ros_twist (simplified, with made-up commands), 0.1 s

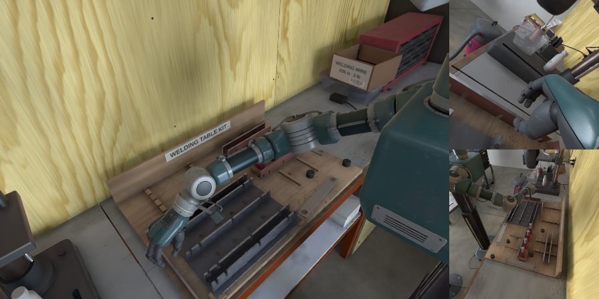R 450 348 79, 1 21 -98, 6 98 21, 26, tips 15 27 124, 23 68 125, 6 68 125, -10 40 66, -21 39 60. Base. Camera 31 489 749, 58 -52 -62, -70 -71 -6

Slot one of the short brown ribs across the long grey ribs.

twist: {linear: {x: -0.006, y: 0.002, z: -0.057}, angular: {x: 0.00, y: 0.00, z: 0.00}}
gripper: {position: 0.019}
thumb: {thumb_x: 0.001, thumb_y: 0.017, thumb_z: 0.001}
index: {index_x: 0.000, index_y: -0.020, index_z: 0.000}
middle: {middle_x: 0.000, middle_y: -0.020, middle_z: 0.000}
ring: {ring_x: 0.000, ring_y: 0.000, ring_z: 0.000}
little: {little_x: 0.000, little_y: 0.000, little_z: 0.000}
cmd_vel: {linear: {x: 0.000, y: 0.000}, angular: {z: 0.00}}
